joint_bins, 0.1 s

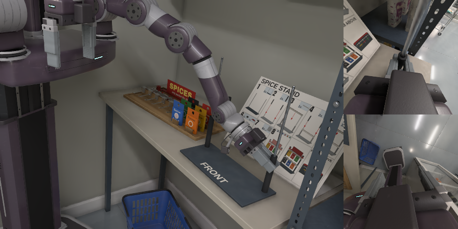R joints 0 -8 8 133 1 47 0, 299 -187 417, 0 1 -100, 0 -100 -1, 94. L joints 4 89 12 46 -29 -31 18, 737 178 109, 86 -19 -48, -22 -98 0, 19. Torso joints 862. Base. Camera 795 -683 601, -40 82 -41, 88 47 10

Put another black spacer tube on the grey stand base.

129 128 128 128 128 128 127 255 128 128 128 128 128 128 128 98 128 128 128 128
